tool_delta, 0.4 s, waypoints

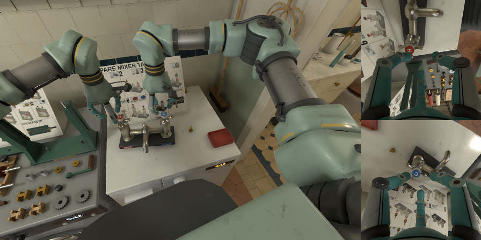R -77 405 424, 0 100 0, -99 0 -13, 46, tips 0 -33 147, 26 15 147, -26 15 147. L -256 412 384, 0 100 -1, 60 -1 -80, 47, tips 0 34 147, 26 -15 147, -26 -15 147. Base. Head -22 49. Camera 1478, 0 75 66, 100 0 0

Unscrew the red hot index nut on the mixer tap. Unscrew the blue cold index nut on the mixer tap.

R492487520500500502496t500504500i499499500m501500500 L527481512501500508488t500495500i499500499m501500499 B500500500 E500500
